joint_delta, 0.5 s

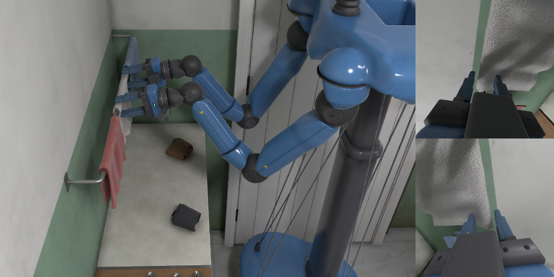R joints -8 23 121 -9 -66 -84, 686 -160 1230, 98 -1 -21, 21 0 98, 44. L joints -27 28 112 -28 -66 -72, 687 18 1230, 98 -1 -21, -21 0 -98, 44. Torso joints 698. Base. Camera 475 1187 2014, -4 -79 -62, -100 4 2

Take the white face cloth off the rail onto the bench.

R501508486501506500497 L504509484503507501494 B500500500
